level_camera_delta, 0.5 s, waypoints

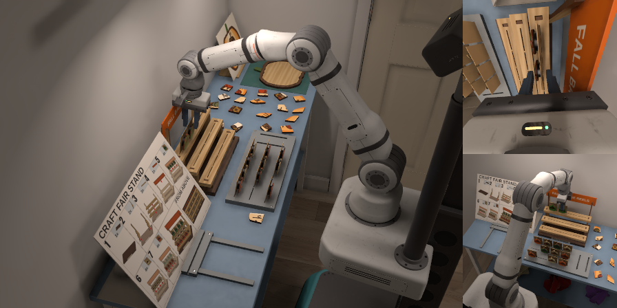R -138 1041 1366, -7 100 4, -96 -8 27, 26. Camera 2010, 0 65 76, 100 1 0

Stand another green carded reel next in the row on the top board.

R504469498
